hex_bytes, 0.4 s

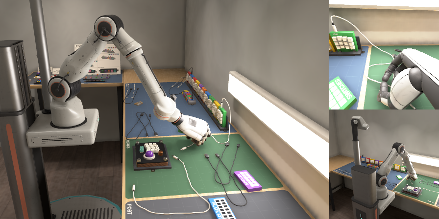R 168 651 1330, 12 85 52, 97 0 -23, 0, tips 25 55 153, 26 78 155, 9 62 94, -14 59 84, -31 57 76. Base. Camera 659, 0 35 94, 100 -1 0

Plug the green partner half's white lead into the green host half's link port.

800800800800800800ECF8037D78047F88328037F47E88667F881A82A8007F2825800800800
